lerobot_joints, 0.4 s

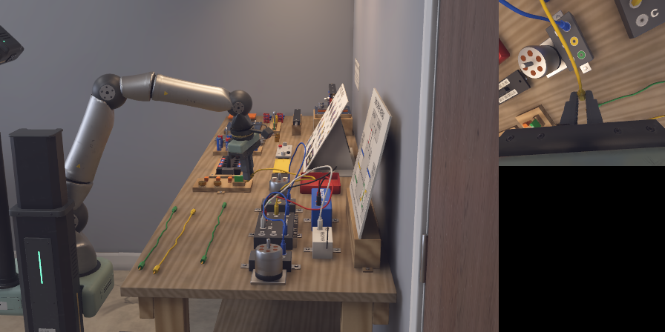R joints 65 17 -18 87 15 72 27, 169 -513 112, 17 -9 -98, -90 40 -19, 11. Torso joints 329. Base. Camera -1801 -705 670, 96 9 -26, 9 -100 -2
{"j1.pos": 65.2, "j2.pos": 16.9, "j3.pos": -18.4, "j4.pos": 86.6, "j5.pos": 15.1, "j6.pos": 71.6, "j7.pos": 27.3, "grip.pos": 10, "t1.pos": 329.3, "forward.pos": 0.0, "left.pos": 0.0, "turn_left.pos": 0.0}

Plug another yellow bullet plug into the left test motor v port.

{"j1.pos": 60.8, "j2.pos": 12.4, "j3.pos": -19.6, "j4.pos": 96.3, "j5.pos": 2.8, "j6.pos": 45.7, "j7.pos": 21.3, "grip.pos": 0, "t1.pos": 329.3, "forward.pos": -0.2, "left.pos": 0.1, "turn_left.pos": 0.0}
